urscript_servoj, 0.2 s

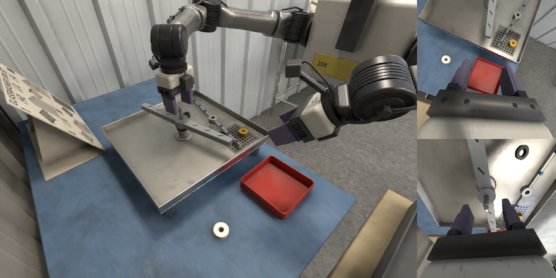R joints 103 31 -102 74 103 -89 -64, 631 -205 195, 0 0 -100, -96 -27 0, 58. L joints 112 42 -111 103 124 -39 152, 553 88 232, 18 -68 -71, -97 -26 0, 60. Torso joints 240. Camera 895 267 506, -47 -60 -64, -77 63 -3
servoj([1.8044, 0.5424, -1.7790, 1.2986, 1.7903, -1.5457, -1.1117]) # right
rq_move(99) # right
servoj([1.9506, 0.7250, -1.9324, 1.8026, 2.1664, -0.6803, 2.6512]) # left
rq_move(92) # left
set_torso([0.240])

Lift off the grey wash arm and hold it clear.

servoj([1.7609, 0.5480, -1.8018, 1.3178, 1.7635, -1.4843, -1.0983]) # right
servoj([1.9506, 0.7257, -1.9312, 1.8015, 2.1675, -0.6820, 2.6495]) # left
